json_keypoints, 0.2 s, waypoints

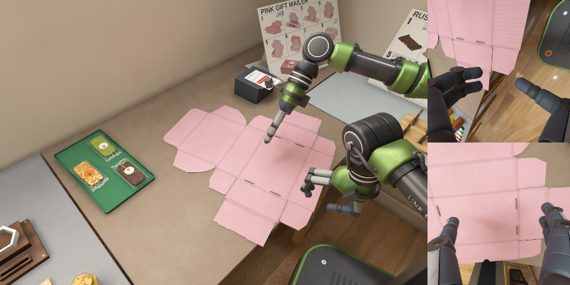R 476 -110 106, 19 -2 -98, 4 -100 3, 126, tips 0 -75 146, 12 74 147, -12 74 147. L 288 84 96, 44 1 -90, -90 -3 -44, 46, tips 0 32 130, 12 -31 131, -12 -31 131. Base. Camera 302 547 692, 36 -59 -72, -85 -53 1
{"right": {"points": [453.3, -107.6, 224.0, 473.8, -36.9, 104.3, 478.9, -182.9, 108.1], "thumb": [0.0, -74.9, 145.6], "index": [11.5, 73.7, 146.7], "middle": [-11.5, 73.6, 146.7]}, "left": {"points": [235.5, 82.8, 203.9, 259.0, 83.3, 81.8, 317.9, 85.3, 110.8], "thumb": [0.0, 32.2, 129.6], "index": [11.5, -30.7, 130.7], "middle": [-11.5, -30.7, 130.7]}, "base": [0.0, 0.0, 0.000]}

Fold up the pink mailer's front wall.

{"right": {"points": [456.1, -106.6, 170.5, 476.5, -35.8, 50.9, 481.7, -181.7, 54.5], "index": [11.5, 73.6, 146.8]}, "left": {"points": [236.2, 82.4, 203.7, 259.7, 83.0, 81.6, 318.4, 84.9, 110.5], "thumb": [0.0, 32.1, 129.7], "index": [11.5, -30.8, 130.6], "middle": [-11.5, -30.8, 130.6]}}
